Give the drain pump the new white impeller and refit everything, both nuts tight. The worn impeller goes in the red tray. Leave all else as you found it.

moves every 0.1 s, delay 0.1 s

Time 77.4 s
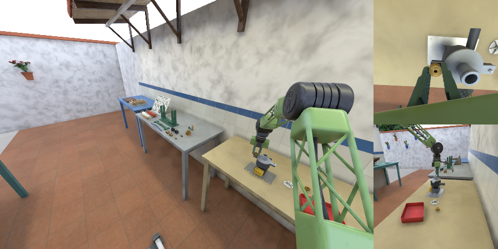C526 R629655435500600500585500448025e597527345

R501500500500501500510
R501500500500501500509
hold
R500500500500500500500
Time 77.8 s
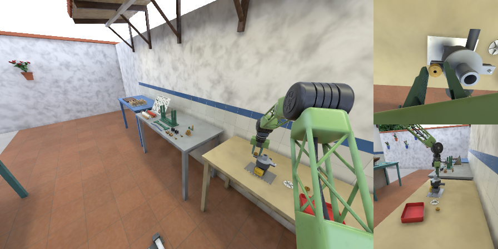C526 R629655435500600500585500447035e597527345

hold
R500500500500512500500
R500500500500529500500
R500500500500539500500
R500500500500542500500
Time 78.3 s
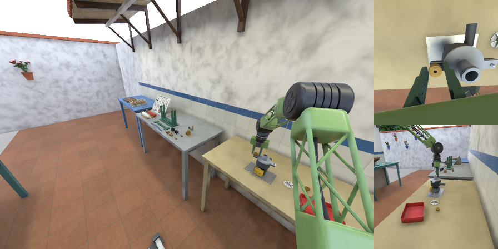C526 R629655435500600500573500432034e597527345

R500500500500542500500
R500500500500542500500
R500499500500542500500
R500500500500542500500
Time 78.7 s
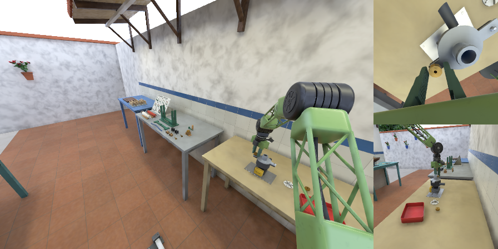C526 R629655435500600500520500402034e597527345

R500500500500541500500
R500500500500541500500
R500500500500542500500
R500500500500542500500
